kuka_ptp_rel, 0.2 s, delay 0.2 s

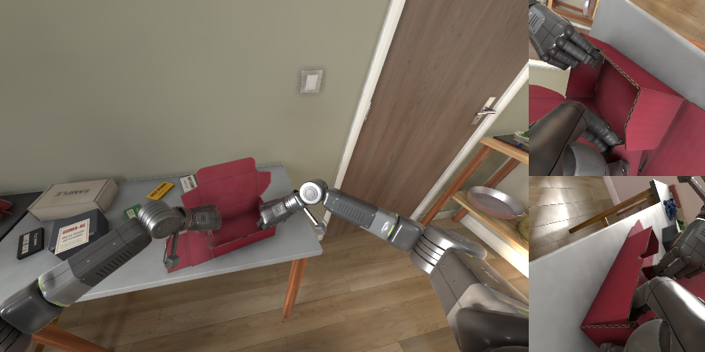R joints 50 44 -58 93 88 -54 -77, 501 -139 824, 41 9 -91, -18 98 2, 5, tips 17 31 124, 22 51 122, 6 51 121, -11 44 56, -22 42 51. L joints 54 33 -64 97 55 -53 -43, 528 60 839, 52 8 -85, -4 100 8, 0, tips 15 -40 123, 21 -55 125, 5 -49 124, -10 -43 56, -22 -42 51. Torso joints 288. Base. Head -14 37. Camera 95 -20 1390, 75 -19 -63, -24 -97 1

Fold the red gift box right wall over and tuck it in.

R: GRIP(7.5)
R: SET_thumb({thumb_x -0.5, thumb_y -10.7, thumb_z 2.7})
R: SET_index({index_x -0.2, index_y 3.1, index_z 0.6})
R: SET_middle({middle_x 0.7, middle_y 3.1, middle_z 0.6})
R: SET_ring({ring_x -0.3, ring_y 1.3, ring_z 0.8})
L: SET_thumb({thumb_x -0.9, thumb_y 1.3, thumb_z 0.9})
L: SET_middle({middle_x -0.1, middle_y 0.8, middle_z -0.9})
